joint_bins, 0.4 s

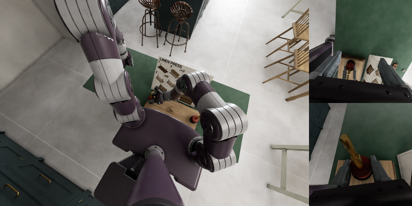R joints -43 38 54 78 114 43 12, 275 203 106, -14 73 -67, 98 19 0, 48. L joints 38 8 14 119 0 38 -128, 306 384 309, 0 0 -100, 100 1 0, 92. Torso joints 809. Base. Camera -8 27 858, 32 16 -93, 45 -89 0

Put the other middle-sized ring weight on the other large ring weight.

128 128 128 128 128 128 127 183 128 128 128 128 128 128 128 249 128 128 128 128
